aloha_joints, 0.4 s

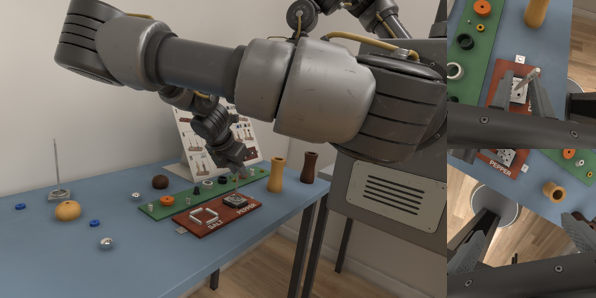R joints 137 15 -98 120 -69 42 -26, 378 -83 326, 0 0 -100, 71 -71 0, 110. L joints 100 30 -113 120 -30 -1 -91, 448 22 112, 2 -64 -77, -100 -3 0, 25. Torso joints 729. Camera -19 605 392, 65 -71 -28, -72 -69 9
[1.739, 0.522, -1.968, 2.101, -0.528, -0.024, -1.585, 0.22, 2.399, 0.265, -1.717, 2.092, -1.198, 0.725, -0.451, 1.00, 0.729]

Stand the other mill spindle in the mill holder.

[1.768, 0.564, -1.963, 2.126, -0.541, 0.001, -1.581, 0.27, 2.399, 0.263, -1.715, 2.092, -1.198, 0.725, -0.448, 1.00, 0.729]
